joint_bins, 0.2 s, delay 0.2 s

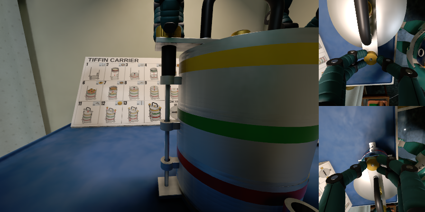R joints 134 65 -79 115 -61 91 66, 393 -103 217, 1 1 -100, -97 -23 -1, 17, tips 0 -18 145, 12 17 146, -12 16 146. L joints 127 55 -63 122 -61 97 -67, 328 56 218, 1 0 -100, -97 -23 -1, 18, tips 0 18 145, 12 -17 146, -12 -18 146. Torso joints 416. Base. Head 16 11. Camera 190 26 153, 94 28 -18, 28 -96 0

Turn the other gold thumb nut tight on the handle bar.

126 129 130 130 127 128 133 42 128 123 129 128 131 128 128 132 128 127 127 129 129 127 128 128 43 128 133 129 128 125 129 128 125 129 128 128 128 128 128 128
